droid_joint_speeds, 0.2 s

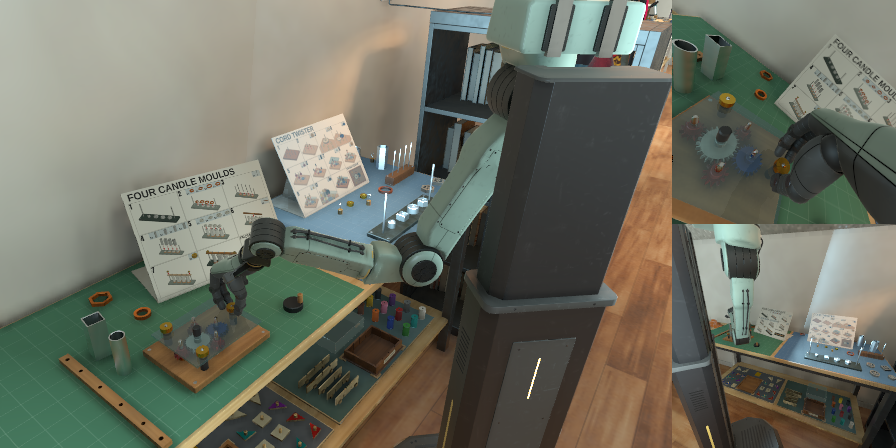R joints -92 21 89 -29 -86 48, 143 606 76, 1 -1 -100, 77 64 0, 26, tips 19 34 148, 32 78 150, 9 80 150, -14 52 67. Torso joints 730. Base. Camera -835 509 821, 87 -13 -47, -14 -99 3

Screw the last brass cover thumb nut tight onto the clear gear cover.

[0.27, -0.20, 0.31, 0.75, 0.49, -1.44, 0.77, 0.000, 0.000, 0.000, -0.005, -0.001, 0.000, 0.000, 0.000, 0.000, 0.000, -0.009, 0.026, 0.000, 0.000, 0.000, 0.00]
